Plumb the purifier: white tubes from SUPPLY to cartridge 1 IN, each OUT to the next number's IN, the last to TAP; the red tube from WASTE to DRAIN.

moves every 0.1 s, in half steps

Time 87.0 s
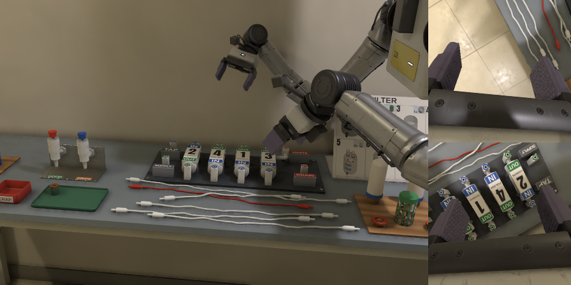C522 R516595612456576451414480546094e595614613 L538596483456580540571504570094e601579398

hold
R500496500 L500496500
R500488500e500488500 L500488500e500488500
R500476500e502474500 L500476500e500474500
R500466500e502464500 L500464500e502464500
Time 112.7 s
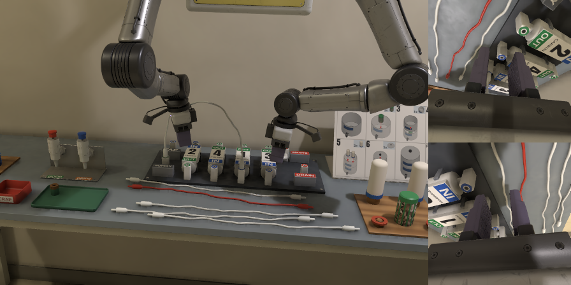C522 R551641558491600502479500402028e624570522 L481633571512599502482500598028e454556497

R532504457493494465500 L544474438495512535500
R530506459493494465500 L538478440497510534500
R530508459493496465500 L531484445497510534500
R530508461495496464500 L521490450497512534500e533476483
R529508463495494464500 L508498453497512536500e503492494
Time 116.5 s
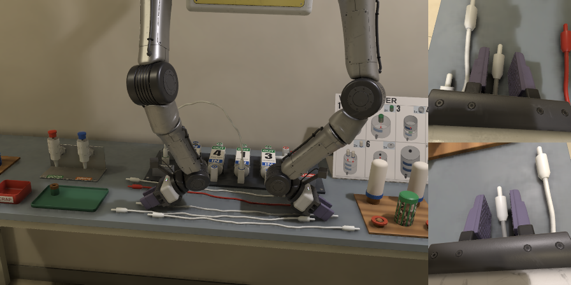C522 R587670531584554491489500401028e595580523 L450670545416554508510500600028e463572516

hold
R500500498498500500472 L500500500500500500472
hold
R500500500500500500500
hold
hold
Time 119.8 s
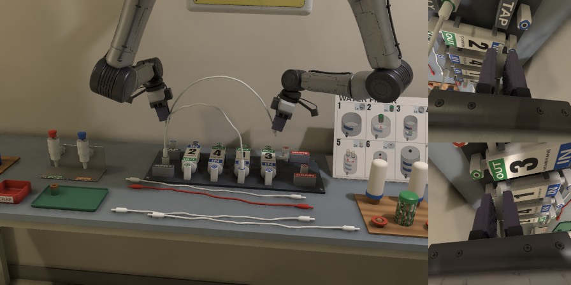C522 R556637617470595505485500401013e621576554 L462633626530595498505500600013e434578547

R413512559505504532500 L590528542497498468500e555524545
R412520549507504529500 L590536534499498470500e556522539
R427530535506502524500 L577544523500498476500e549516529
R446536521504502516500 L555548511498498484500e538510522
R471534509501502508500 L530540503499500492500
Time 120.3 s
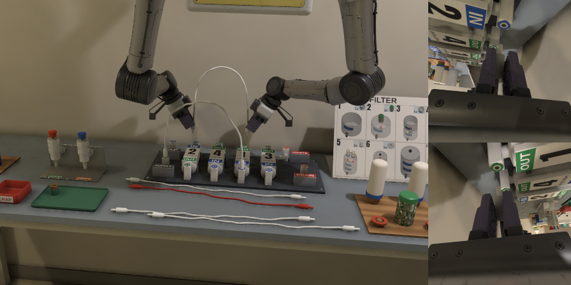C522 R535643629448585510482500402013e606581562 L483643635553585498503501600013e447583557

R492526501 L510528501
R502514498 L500516500
L498504500
hold
hold
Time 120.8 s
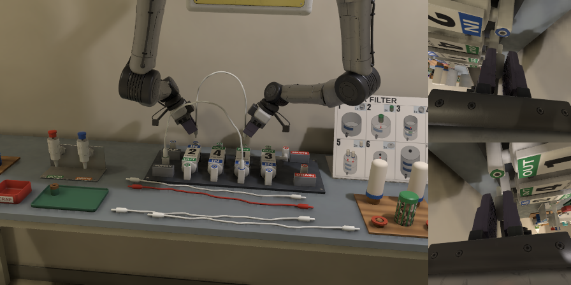C522 R534647629447584510482500402013e604581562 L485647635554584498503500600013e448584559

hold
R500500500
hold
hold
R498512500 L500510500500498498500
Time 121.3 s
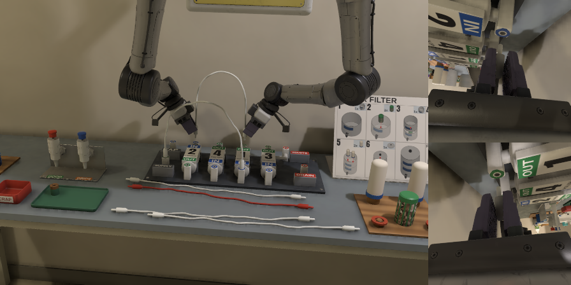C522 R534647629447584510482500402013e604581562 L484647635554584498503500600013e448584559

R496522500500500502500 L500518502
R496524500 L500520502502498498500
R498520502 L500518500
R500518500 L500518500500500500500
R502514500500500498500 L498514500
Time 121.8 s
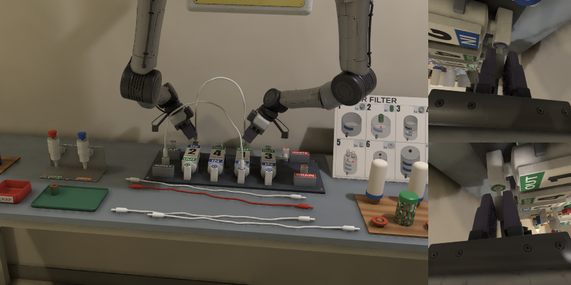C522 R533653629447584510482500402013e602582564 L484653635555583499502500600013e449584560

R502508500 L498508500500500502500
hold
hold
R502514500 L498514500500500504500
R504524500500500496500 L496522500
R506528497499500492500 L494528499501500508500
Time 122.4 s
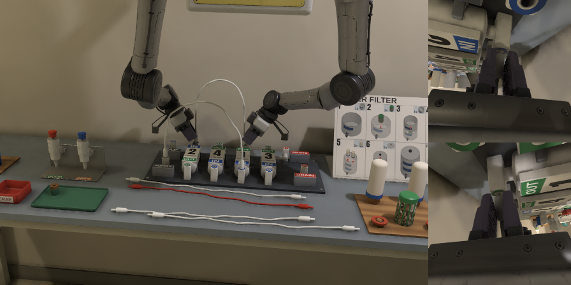C522 R533654629447584509482500402012e601582564 L485654635555583498502500600013e449584561

R508532497499500490500 L492530499501500510500
R508536497499500490500 L492534499501500512500
R508532497499502490500 L492532499501498512500
hold
hold
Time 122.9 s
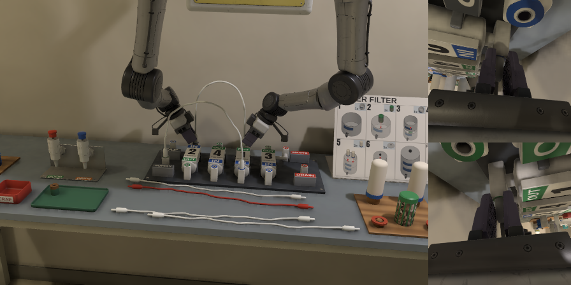C522 R533656629448585510482500402013e600582565 L484657635553585498503500600013e450584562

hold
R506518497500500496500 L496516498500498504500
R502510498500500500500 L498510498500498500500
R500506498500502502500 L500504498500498498500
R500500498 L500500498500500496500
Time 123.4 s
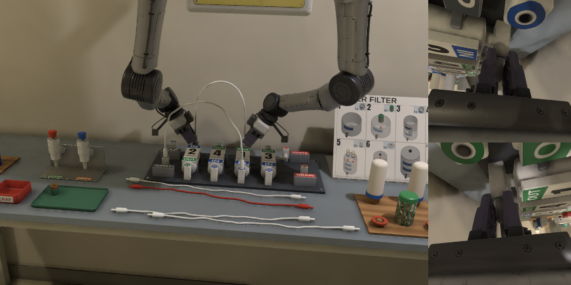C522 R533656629447584510482501402013e601582565 L484657635554584499502500600013e449584562

R498498498 L502498500
R498496498 L502496500
hold
hold
R500500500500500500500 L500500500500500500500
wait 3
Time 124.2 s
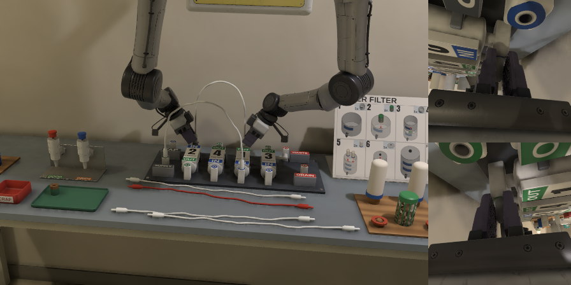C522 R533656629448585511481501402013e600582564 L484657635554584499502500600013e449584562

R500500500500500500515 L500500500500500500515
hold
hold
hold
hold
hold
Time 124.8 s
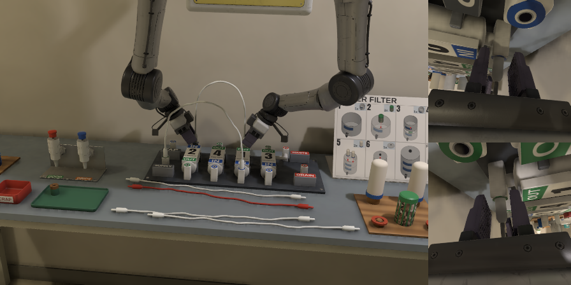C522 R533656629448585511481501402028e600582564 L484657635554584499502500600028e449584562

R504494498 L496494498500500498500
R512478497498498502500 L488478499
R525462490498498500500 L474460497500500502500
R540450478499498492500 L455438490501500508500
R546450459496498484500 L442430477502500516500
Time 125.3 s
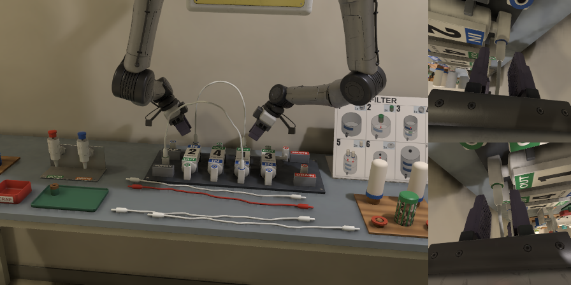C522 R540647626451587509483500402028e608581561 L477646634551586499502500600028e444583558

R542464438494498474500 L436434460501502528500e454484444
R539478424495496466500 L441442445499502536500e460482438
R532488415494496462500 L446452435502502538500e463476433
R528492411492496463500 L451462426501502536500e469472431
R521496406493496465500 L458472420501500536500
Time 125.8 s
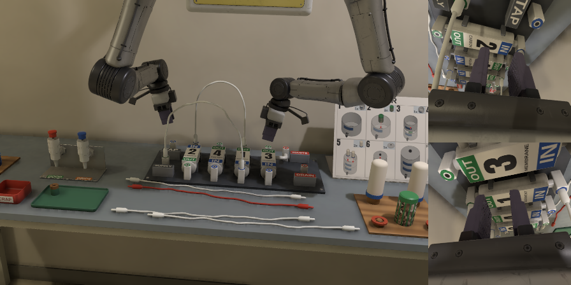C522 R550642604480598503486500401028e616579549 L462632617520598499504500600028e433577540

R517498402494496462500 L466482413502500538500
R512502396494498462500 L473492406502500538500
R508506393494498462500 L477498402502500538500e502462419
R506508393494496462500 L480504399501502536500e512460418
R506510393495496464500 L484510395501502536500
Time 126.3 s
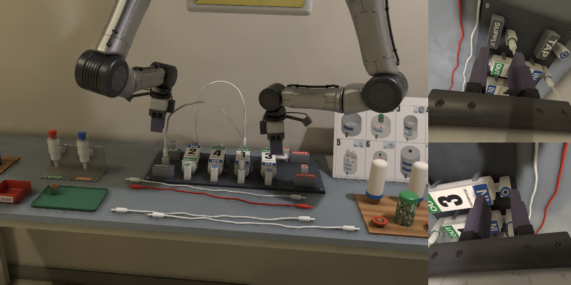C522 R553643575516599499489500401028e614578535 L455631590485599501504500600028e432566518

R504512393495498464500 L486514395502500538500
R502512395494498462500 L486520395502500538500
R500514400496498462500 L486524399502500538500
R501516405496498462500 L486528401502500538500
R504518411494498462500 L487532405502500538500
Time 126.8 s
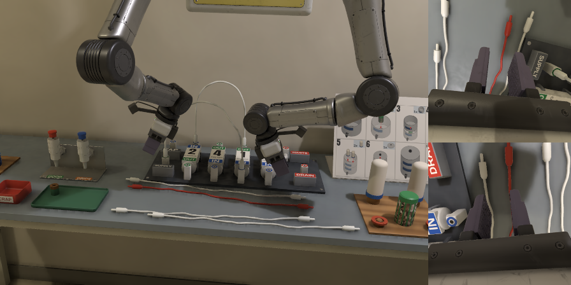C522 R554647548549587496491500400028e604578523 L452637562451587502504500600028e439555501

R505520421495498464500 L483536409502502538500
R507520429497498464500 L480542418503502536500
R510522437497498464500 L477546424503500536500
R515526446497500464500 L473550430502500538500
R518532460497500464500 L470556441501502536500
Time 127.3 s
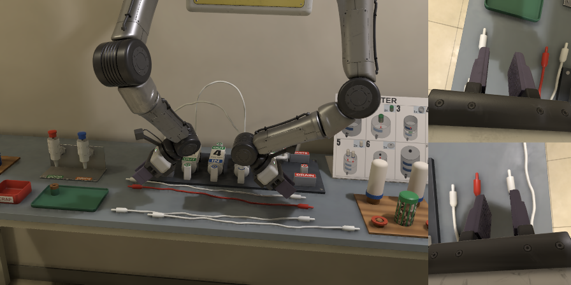C522 R558653530576565494492500400028e591579517 L446650540424565504505500600028e449555498

R521536472497500470500 L470558455501502530500
R522536482498500478500 L471552469502500522500
R521530490 L479538486
R514520497 L485524495498500502500
L492510499
